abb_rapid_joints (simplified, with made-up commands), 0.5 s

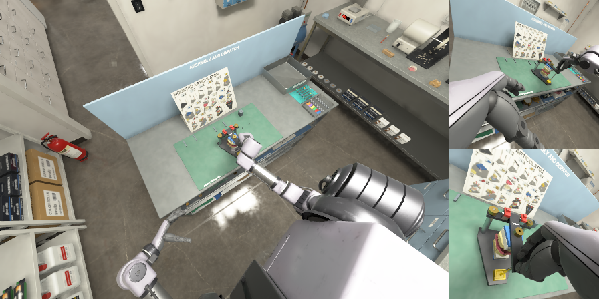R joints -14 11 104 -19 -65 52, 382 -395 161, -1 -1 -100, 73 -68 0, 6, tips 15 36 124, 21 56 125, 5 59 125, -12 43 56, -28 40 51. L joints -14 6 120 60 -90 8, 298 93 244, -50 -67 -55, -86 47 21, 96, tips 15 12 123, 26 -105 124, 5 -106 125, -16 -106 122, -40 -102 103. Torso joints 752. Base. Head -48 66. Camera 200 -44 962, 27 -30 -91, -74 -67 0
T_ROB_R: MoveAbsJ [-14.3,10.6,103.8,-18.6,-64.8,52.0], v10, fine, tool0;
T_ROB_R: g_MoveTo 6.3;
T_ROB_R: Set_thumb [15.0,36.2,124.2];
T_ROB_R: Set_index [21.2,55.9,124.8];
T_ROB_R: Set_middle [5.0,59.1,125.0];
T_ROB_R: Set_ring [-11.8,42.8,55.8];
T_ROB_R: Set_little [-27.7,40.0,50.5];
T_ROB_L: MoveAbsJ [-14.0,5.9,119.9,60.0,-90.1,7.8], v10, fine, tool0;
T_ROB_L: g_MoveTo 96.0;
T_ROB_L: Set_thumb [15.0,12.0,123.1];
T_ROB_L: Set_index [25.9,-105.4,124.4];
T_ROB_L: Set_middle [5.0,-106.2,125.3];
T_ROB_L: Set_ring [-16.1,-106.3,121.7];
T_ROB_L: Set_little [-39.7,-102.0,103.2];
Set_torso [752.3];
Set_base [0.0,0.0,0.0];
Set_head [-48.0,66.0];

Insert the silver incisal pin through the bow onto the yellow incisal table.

T_ROB_R: MoveAbsJ [-14.4,10.5,103.7,-18.7,-64.7,52.1], v10, fine, tool0;
T_ROB_R: g_MoveTo 10.8;
T_ROB_R: Set_thumb [14.9,33.1,124.7];
T_ROB_R: Set_index [21.3,58.0,125.2];
T_ROB_R: Set_middle [5.0,60.2,125.0];
T_ROB_R: Set_ring [-11.6,42.4,56.1];
T_ROB_R: Set_little [-27.3,39.2,51.0];
Set_base [0.1,0.0,0.0];
